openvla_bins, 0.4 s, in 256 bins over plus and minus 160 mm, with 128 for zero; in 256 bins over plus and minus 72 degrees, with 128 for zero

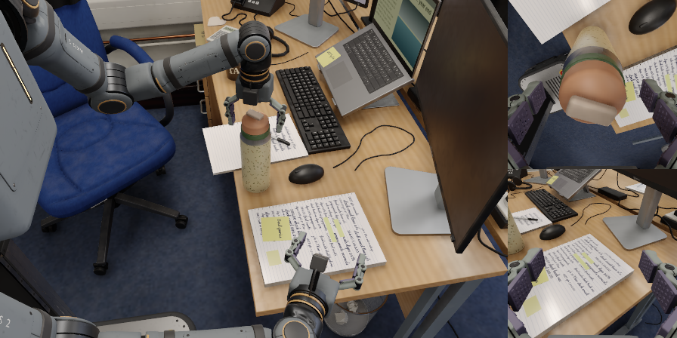R 152 151 786, 42 -52 74, 91 31 -29, 106. L 3 -104 986, 1 68 74, 97 17 -17, 106. Camera 872, -1 -67 -74

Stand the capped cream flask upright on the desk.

128 128 128 128 128 128 254 122 112 107 132 134 122 255
